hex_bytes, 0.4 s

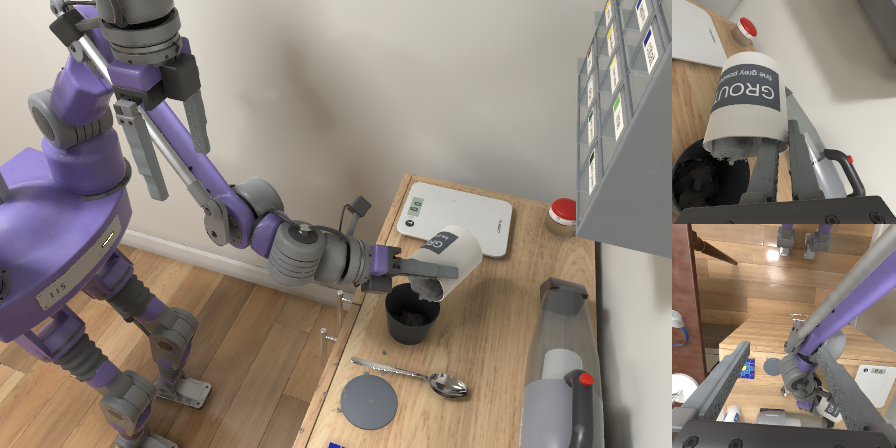R -178 349 448, 0 100 0, 34 0 94, 80. L 169 577 474, 93 33 13, 35 -81 -47, 9. Camera 1527, 0 70 71, 100 0 0

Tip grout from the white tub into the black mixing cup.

8008018008008008000008047FC807800800800ECD
